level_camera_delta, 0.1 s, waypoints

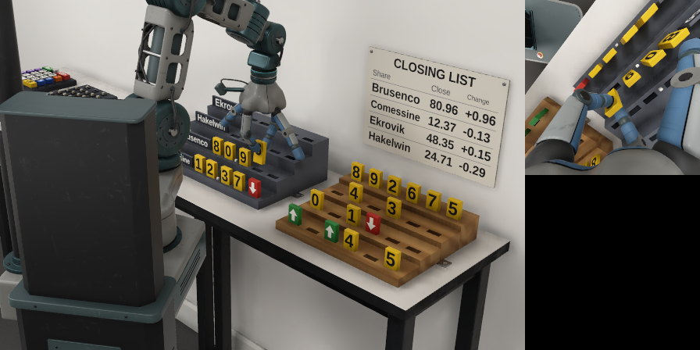R 0 685 1682, -3 100 3, 71 0 70, 8, tips 0 -13 156, 124 0 138, 0 13 158, -124 0 138. Base. Camera 764, 0 41 91, 100 -1 0

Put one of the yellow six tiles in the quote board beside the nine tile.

R494513507501500500492t500505498i500500500m500492496 B500500500
